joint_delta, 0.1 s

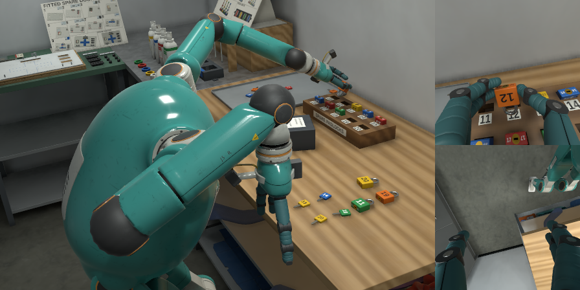R joints 127 146 -68 129 122 -115 -72, 202 -464 254, 0 0 -100, 0 100 0, 126, tips 0 -75 146, 12 74 147, -12 74 147. L joints 124 92 -118 94 -143 29 -18, 691 493 130, 83 20 -53, 10 -97 -20, 28, tips 0 23 145, 12 -18 145, -12 -26 147. Torso joints 389. Base. Camera 25 -1228 818, 10 89 -45, 99 -15 -8

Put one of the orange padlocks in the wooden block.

L486475504474495506509486t500494498i500500500m500510497 B500500500
